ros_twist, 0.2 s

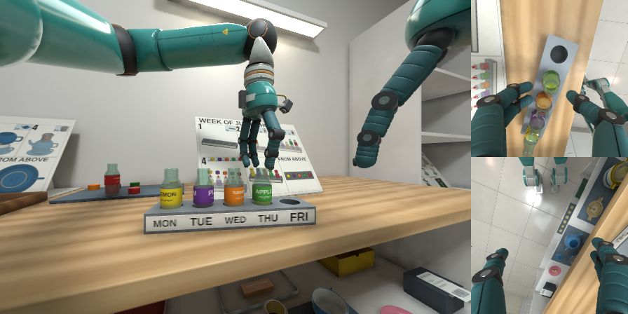R 372 13 130, 0 0 -100, 0 100 0, 126, tips 0 -75 146, 12 74 147, -12 74 147. L 413 257 119, 2 1 -100, -38 -92 -1, 52, tips 0 35 145, 12 -34 147, -12 -34 147. Base. Head 46 0. Camera 159 64 126, 70 72 0, 72 -70 0

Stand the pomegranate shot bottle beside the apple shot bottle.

right_twist: {linear: {x: 0.000, y: 0.000, z: 0.000}, angular: {x: 0.00, y: 0.00, z: 0.00}}
right_gripper: {position: 0.126}
right_thumb: {thumb_x: 0.000, thumb_y: 0.000, thumb_z: 0.000}
right_index: {index_x: 0.000, index_y: 0.000, index_z: 0.000}
right_middle: {middle_x: 0.000, middle_y: 0.000, middle_z: 0.000}
left_twist: {linear: {x: -0.063, y: 0.151, z: 0.076}, angular: {x: 0.00, y: 0.00, z: 0.00}}
left_gripper: {position: 0.052}
left_thumb: {thumb_x: 0.000, thumb_y: 0.000, thumb_z: 0.000}
left_index: {index_x: 0.000, index_y: 0.000, index_z: 0.000}
left_middle: {middle_x: 0.000, middle_y: 0.000, middle_z: 0.000}
cmd_vel: {linear: {x: 0.000, y: 0.000}, angular: {z: 0.00}}
head: {pan: 0.00, tilt: 0.00}
